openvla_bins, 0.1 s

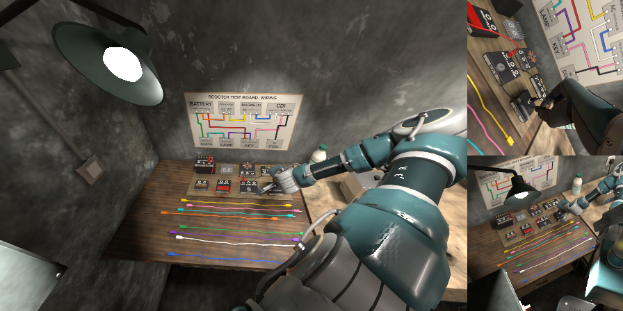R 208 127 733, 36 56 75, -28 -70 66, 0, tips 14 36 124, 16 56 126, 6 45 63, -10 43 56, -22 42 51. Base. Camera 717, 0 -75 -66

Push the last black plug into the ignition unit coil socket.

137 118 139 132 138 119 0 128 128 128 128 128 128 128 128 128 128 128 128 128 128 128 128 128 128
